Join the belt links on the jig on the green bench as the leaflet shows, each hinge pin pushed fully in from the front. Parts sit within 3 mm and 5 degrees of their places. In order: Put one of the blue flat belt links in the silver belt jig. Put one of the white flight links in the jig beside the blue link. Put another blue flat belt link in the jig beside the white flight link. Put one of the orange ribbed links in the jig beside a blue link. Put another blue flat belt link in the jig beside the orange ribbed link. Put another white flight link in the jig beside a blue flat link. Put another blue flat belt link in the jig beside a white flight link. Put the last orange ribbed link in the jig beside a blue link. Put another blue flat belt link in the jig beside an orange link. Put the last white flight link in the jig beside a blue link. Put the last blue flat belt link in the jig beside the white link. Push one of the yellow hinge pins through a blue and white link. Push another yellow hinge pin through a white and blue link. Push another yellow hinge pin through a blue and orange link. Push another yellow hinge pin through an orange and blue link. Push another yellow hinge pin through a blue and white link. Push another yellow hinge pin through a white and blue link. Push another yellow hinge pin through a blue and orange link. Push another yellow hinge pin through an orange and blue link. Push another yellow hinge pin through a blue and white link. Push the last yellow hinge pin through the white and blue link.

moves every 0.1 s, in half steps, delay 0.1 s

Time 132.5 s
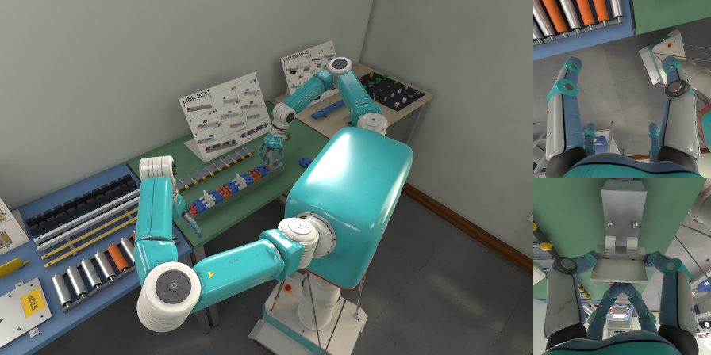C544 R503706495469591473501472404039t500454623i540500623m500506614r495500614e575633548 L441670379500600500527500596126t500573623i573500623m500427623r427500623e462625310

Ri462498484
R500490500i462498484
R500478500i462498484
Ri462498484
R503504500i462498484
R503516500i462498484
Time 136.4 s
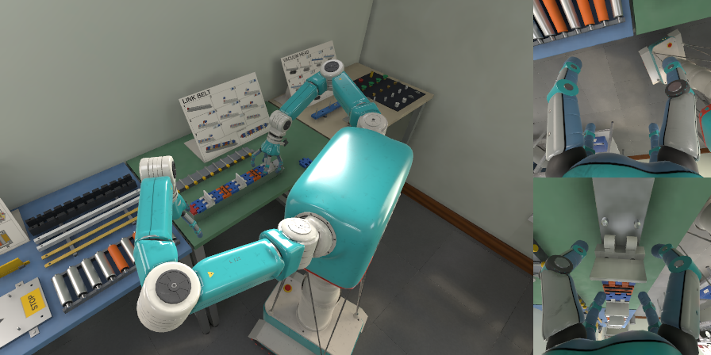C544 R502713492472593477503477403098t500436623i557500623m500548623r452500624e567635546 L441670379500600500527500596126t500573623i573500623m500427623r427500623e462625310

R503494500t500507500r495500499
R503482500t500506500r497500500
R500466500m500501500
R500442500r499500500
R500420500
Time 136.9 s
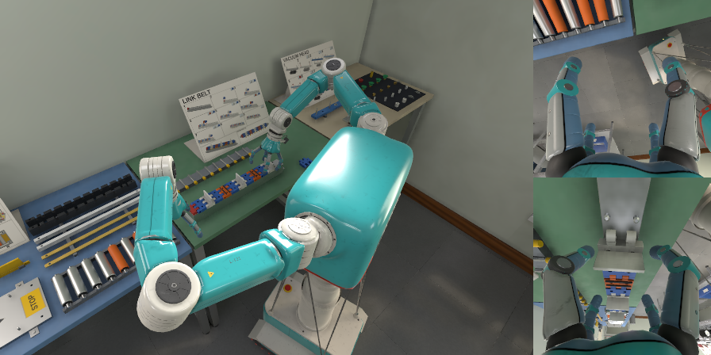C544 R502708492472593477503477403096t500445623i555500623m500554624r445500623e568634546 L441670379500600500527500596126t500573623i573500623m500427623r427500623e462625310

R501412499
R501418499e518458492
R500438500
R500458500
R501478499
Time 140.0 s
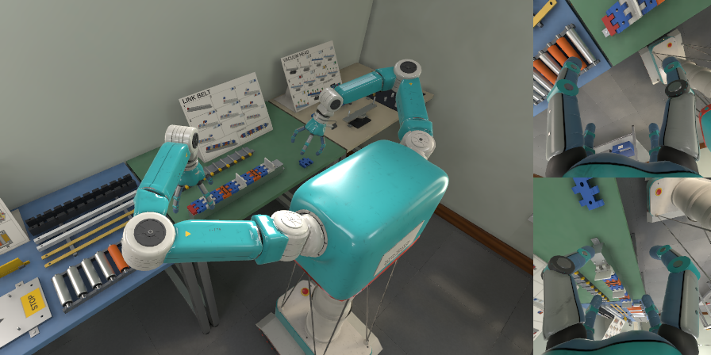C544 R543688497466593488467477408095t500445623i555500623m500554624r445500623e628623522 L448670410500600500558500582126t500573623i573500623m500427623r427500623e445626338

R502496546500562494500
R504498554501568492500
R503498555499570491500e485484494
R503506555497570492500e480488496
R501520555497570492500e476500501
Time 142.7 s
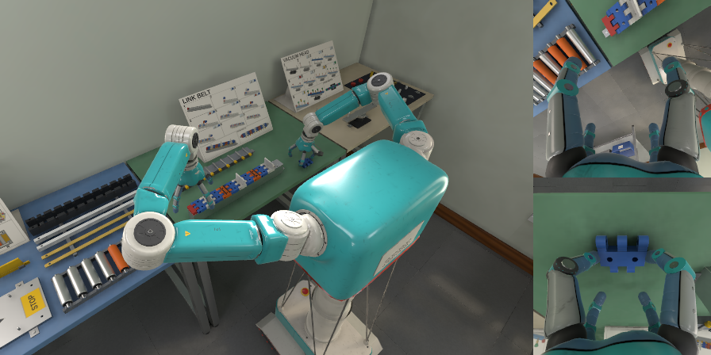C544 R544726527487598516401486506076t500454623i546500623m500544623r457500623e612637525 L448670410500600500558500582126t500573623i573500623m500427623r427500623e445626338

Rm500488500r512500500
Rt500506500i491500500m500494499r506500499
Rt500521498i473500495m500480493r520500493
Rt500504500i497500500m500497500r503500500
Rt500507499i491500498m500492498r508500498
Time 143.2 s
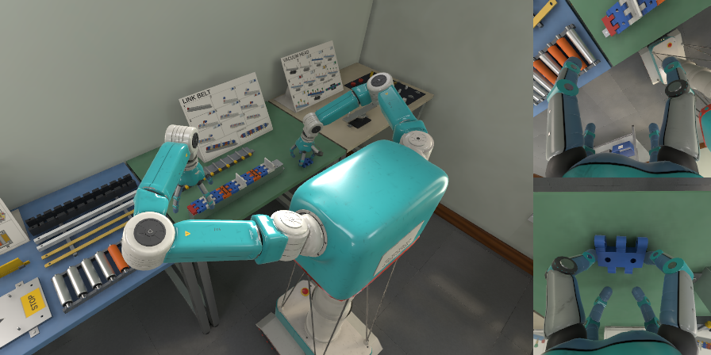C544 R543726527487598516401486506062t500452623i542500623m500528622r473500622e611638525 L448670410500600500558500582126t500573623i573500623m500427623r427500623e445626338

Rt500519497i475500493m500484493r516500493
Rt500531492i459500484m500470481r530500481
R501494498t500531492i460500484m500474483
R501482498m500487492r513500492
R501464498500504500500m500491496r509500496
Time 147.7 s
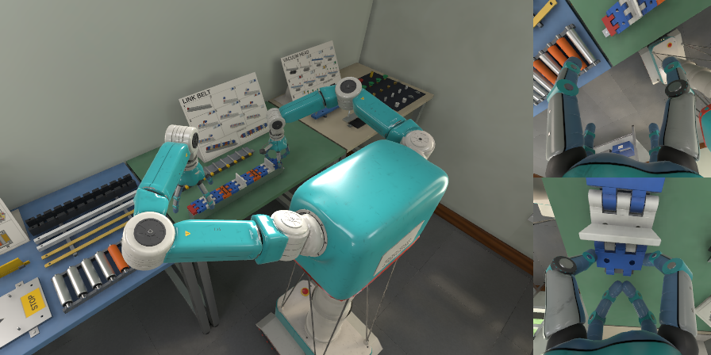C544 R517714510512599509498491600044t500450623i542500623m500508615r493500614e578636511 L448670410500600500558500582126t500573623i573500623m500427623r427500623e445626338

Rt500491500i510500501m500521506r479500506
Rt500484500i518500500m500539508r461500509
Rt500489500i514500500m500539507r461500508
Rt500497500i505500500m500528503r471500503
Rt500505500i498500500m500515500r485500500
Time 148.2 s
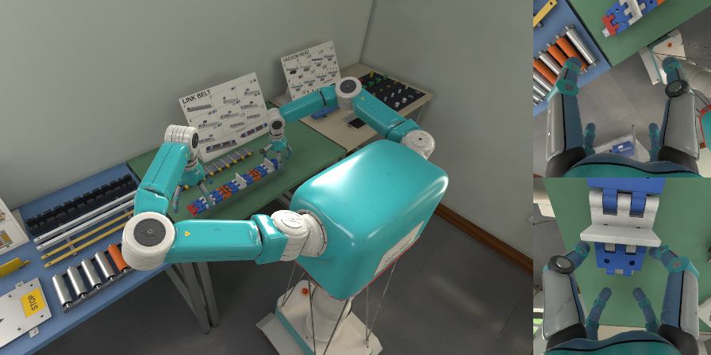C544 R517714510512599509498491600089t500436623i557500623m500539623r461500623e577636511 L448670410500600500558500582126t500573623i573500623m500427623r427500623e445626338

Rt500507500r493500499
Rt500507500m500504500r496500500 Li504500498r496500498
Li511500494r489500494
Li516500491r484500491
Li519500488r481500488
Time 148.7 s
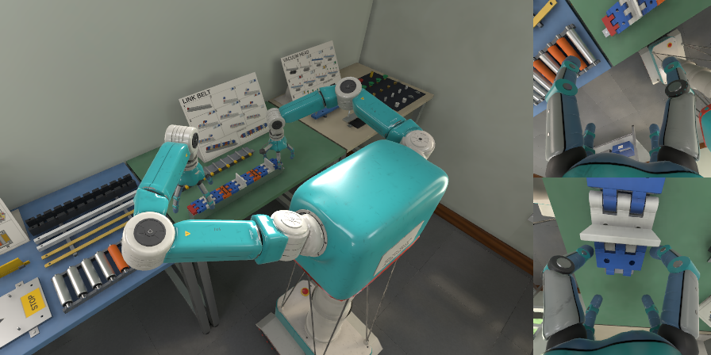C544 R517714510512599509498491600097t500444623i555500623m500554623r446500623e577636511 L448670410500600500558500582126t500573623i576500621m500427623r424500621e445626338

hold
Li509500493r491500493
hold
hold
R503482499 L493498512502502501500t500496500m500504500
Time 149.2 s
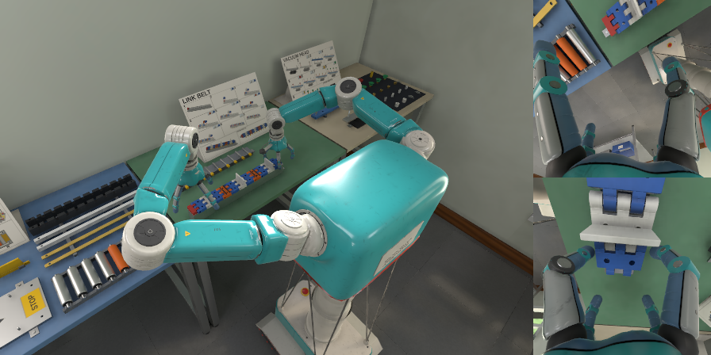C544 R517714510512599509498491600096t500445623i555500623m500554623r445500623e577636511 L448670410500600500558500582126t500573623i595500609m500427623r405500609e445626338

R503462499 L481498531503504503500t500488500m500512500
R506434502 L469498554502506505500t500488500m500512500
R512412503500502500500e526446500 L458496571504508506500t500490500m500511500
R524398505499504502500e536436502 L450496585505510509500t500493500m500511500
R538396507499504502500e549438507 L446498588507512509500t500495500m500511500
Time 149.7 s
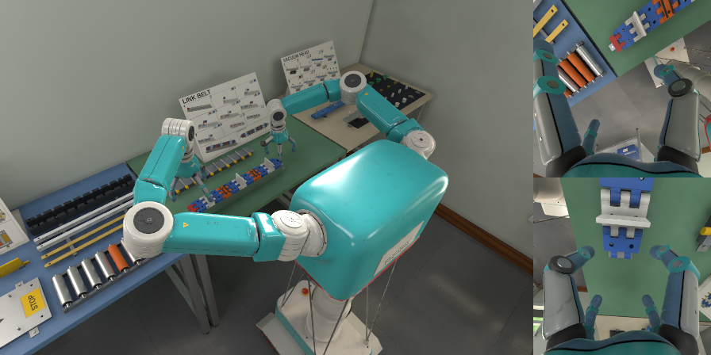C544 R519702511512599509498491600096t500445623i555500623m500554623r445500623e581629511 L442670421497600502561500579107t500560623i596500608m500440623r404500608e442627348

R552400511499506502500e563442511 L445502590509512510500t500495500m500511500
R564408513497508501500e573448513 L445508590509510510500t500494500m500511500
R577420517497508503500e585454514 L448526584508510508500t500493500m500511500
R587432519497510503500e598464515 L452544580508510508500t500492500m500512500
R597448521498512504500 L458564569506510507500t500492500m500512500
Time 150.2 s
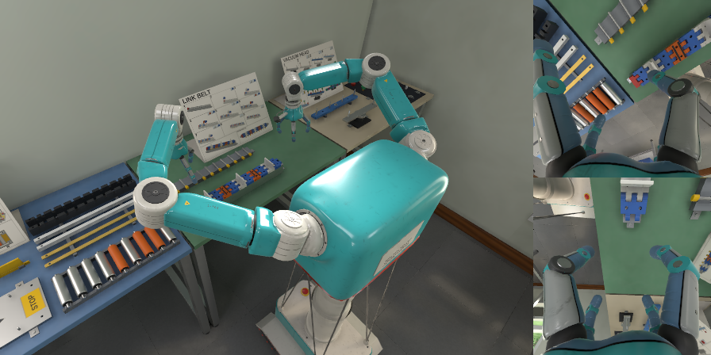C544 R533678513509599507504493600096t500445623i555500623m500554623r445500623e599614514 L427672445491599509569500573082t500551624i596500608m500456624r404500608e440631369

R602464521498512506500 L465576559506508507500t500492500m500512500
R608480521496512505500 L469590548506506507500t500492500m500513500
R610490522496512505500 L476594538505504504500t500488500m500513500
R612496523497512503500 L481598529503504503500t500488500m500506500
R610496522498512504500e613510484 L486600522t500487499m500507499
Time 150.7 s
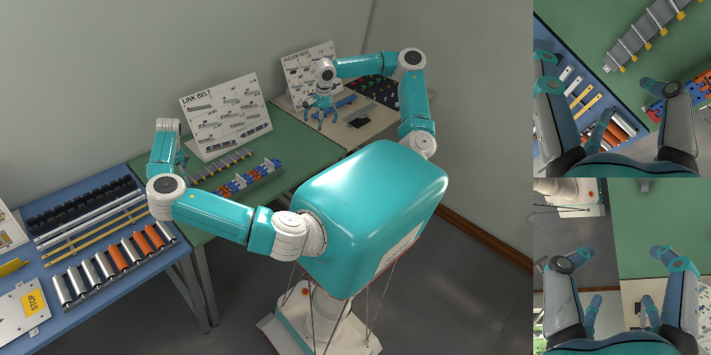C544 R560670519504600503515497599096t500445623i555500623m500554623r445500623e629611517 L418694461487598514573500568052t500538624i596500608m500473624r404500608e441642382

R604496521498512504500e605512476 L492594514504502502500t500487499
R596496518498512504500 L495584507t500494498i499500501m500512496r501500501
R573496513497508503500 L497558503t500498500i501500500m500502500r499500500
R546496508497506501500 L499534502t500496499i500500501m500506498r500500501
R522498505 L500516500t500487495i496500503m500515492r504500503
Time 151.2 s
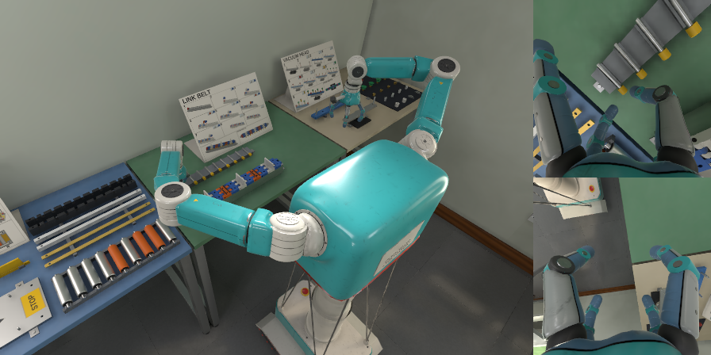C544 R586670524500600500525500597096t500445623i555500623m500554623r445500623e656616511 L415718465487598515574500567027t500523622i596500608m500484622r404500608e442654387

L499508497t500499500i499500500m500499500r501500500
R501498498 L501502498t500501502i501500499m500493503r499500499
hold
hold
hold
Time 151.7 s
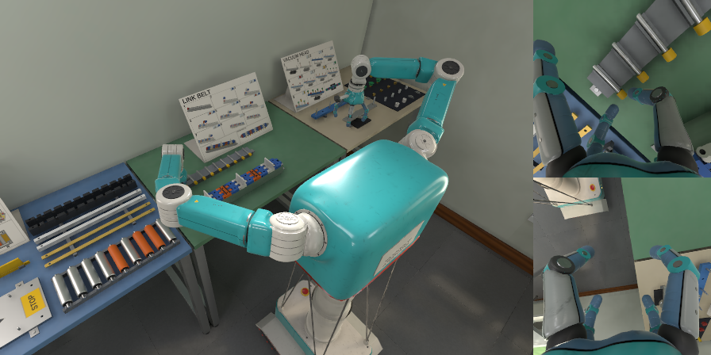C544 R588670525500600500526500597096t500445623i555500623m500554623r445500623e658616510 L415721465487598516574500567024t500520623i596500609m500482622r404500609e442656387

L501504498
L498512499
L498520499
L500520500t500495500m500504500
L500512500m500505500
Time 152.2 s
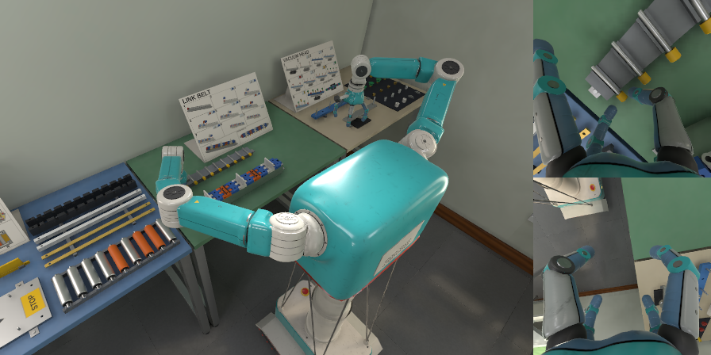C544 R588670525501600500526500597096t500445623i555500623m500554623r445500623e658616510 L415723465487598515574500567027t500520623i596500608m500480623r404500608e442657388

Lt500495500m500505500
L500498500t500495500m500506500
Lt500495500m500505500
Lt500495500m500506500
Lt500494500m500506500
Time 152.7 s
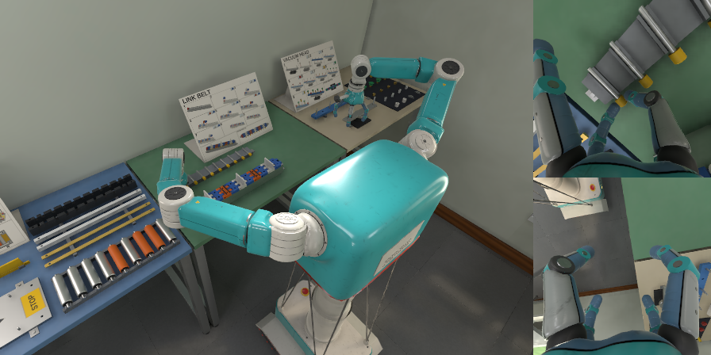C544 R588670525501600500526500597096t500445623i555500623m500554623r445500623e658616510 L414725465487598516574500567013t500512623i596500608m500487624r404500608e443658388

Lt500497498m500505497
Lt500492495i497500503m500513492r503500503
Lt500488491i495500504m500520486r505500504
Lt500486491i495500504r505500504
Li495500504r505500504
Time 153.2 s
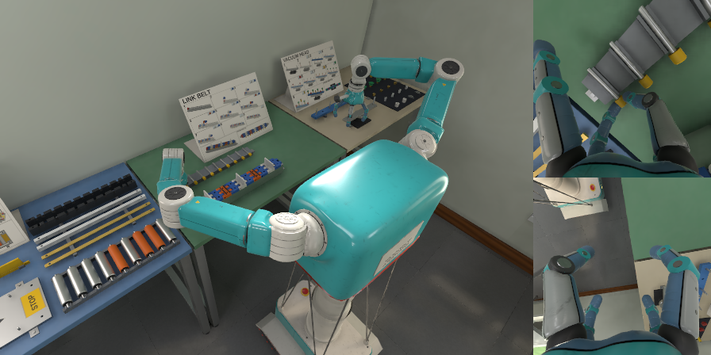C544 R588670525501600500526500597096t500445623i555500623m500554623r445500623e658616510 L414725465487598516574500567008t500510623i594500610m500489623r406500610e443658388

Li495500504r505500504
L501494498i495500504m500519489r505500504
L501480498i494500504r506500504
L503460497i494500504r506500504
L510434491
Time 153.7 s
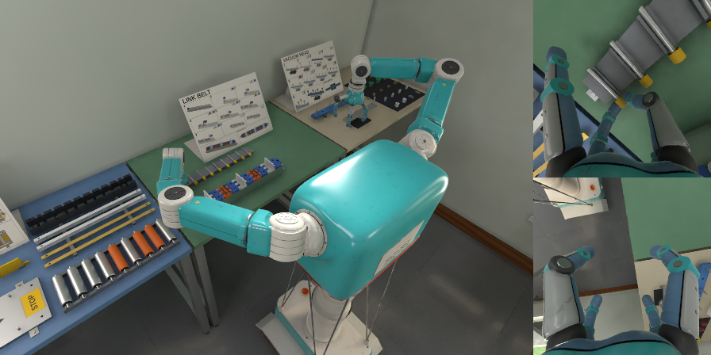C544 R588670525501600500526500597096t500445623i555500623m500554623r445500623e658616510 L414724465487598515574500567008t500510623i587500616m500489623r413500616e443658388

L522414483i495500503r505500503
L536408470
L551412456
L563428446500500500500
L573444439e493456434
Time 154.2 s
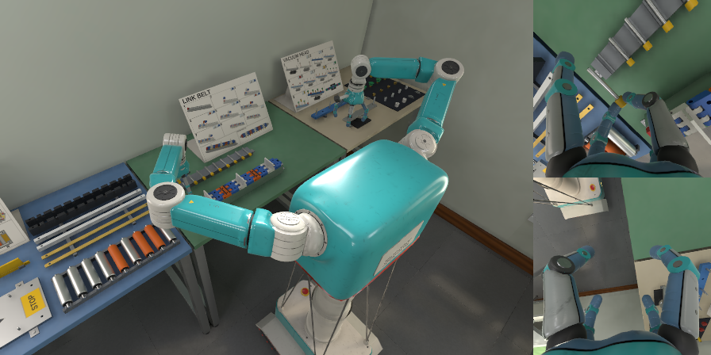C544 R588670525501600499526500597096t500445623i555500623m500554623r445500623e658616510 L422704459486598516574500567008t500510623i581500620m500489623r419500620e439646378

L581462434500500500500
L586478429
L586490428
L586498429
L581510434
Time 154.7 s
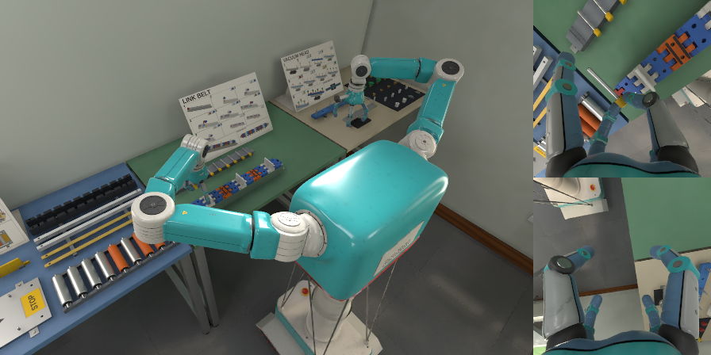C544 R588670525501600500526500597096t500445623i555500623m500554623r445500623e658617510 L443695442485598516574500567007t500510623i580500620m500489623r420500620e438638361

L575524438500500500500
L563552448
L550576458e497526492
L533580473e496530500
L519568486
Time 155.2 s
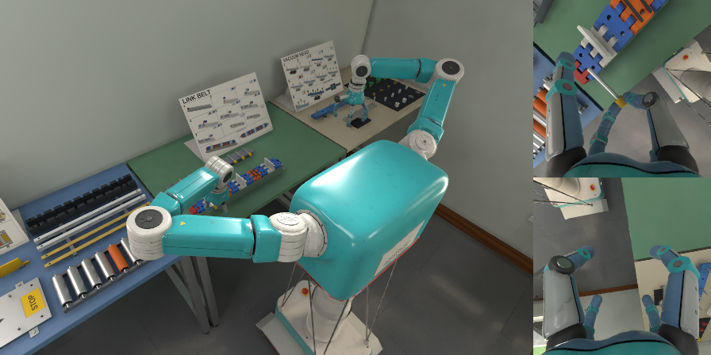C544 R588670524501600500526500597096t500445623i555500623m500554623r445500623e658616510 L461706427485598516574500567007t500510623i580500620m500489623r420500620e438640353

L509546493
L503522497
L501508498
hold
hold
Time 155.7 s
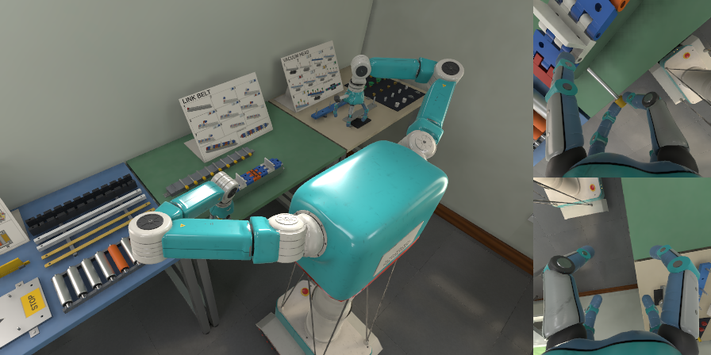C544 R588670524500600500526500597096t500445623i555500623m500554623r445500623e658617510 L463717425485598516574500567007t500510623i580500620m500489623r420500620e438645354

hold
hold
L492498508
L485500515
L485500515
L488498512500498500500
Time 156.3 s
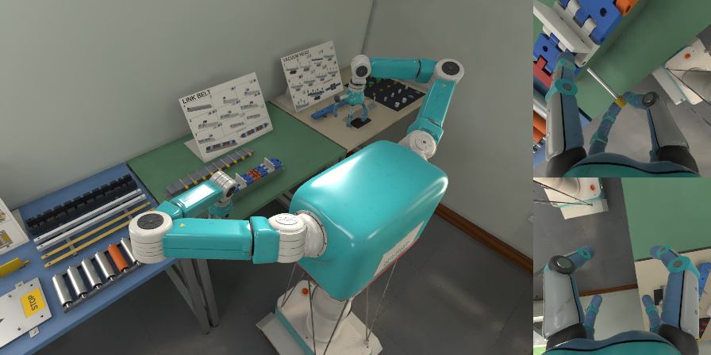C544 R588670525500600500526500597096t500445623i555500623m500554623r445500623e658617510 L461717426485598516574500567007t500510623i580500620m500489623r420500620e438646355

hold
hold
hold
L495498507
L488498514
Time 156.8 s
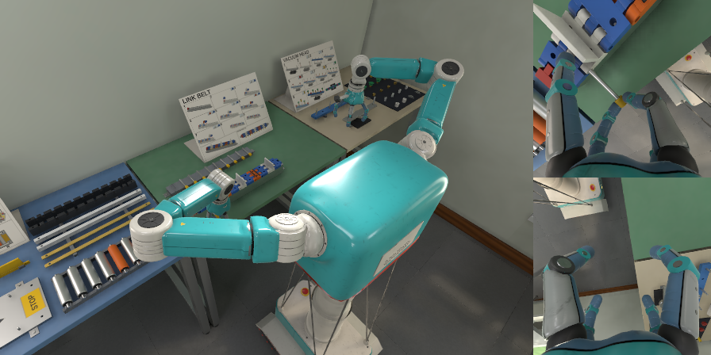C544 R588670525501600500526500597096t500445623i555500623m500554623r445500623e658617510 L460717428485598516574500567007t500510623i580500620m500489623r420500620e438646356

L483498521
L479496524
L477496525
L477498523
L480498522
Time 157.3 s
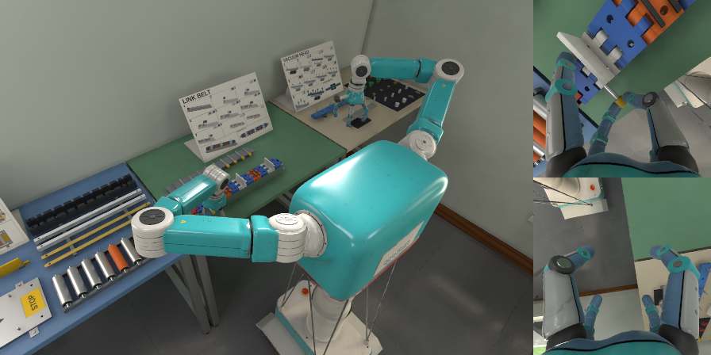C544 R588670525500600500526500597096t500445623i555500623m500554623r445500623e658617510 L455717434485598516574500567007t500510623i580500620m500489623r420500620e437647359

L481498520t500490495i499500500m500515492r501500500
L488498512t500496498m500505497
L496498505t500501500i501500500m500499500r499500500
L497498501t500502500i501500500m500498500r499500500
Lt500504500m500497500
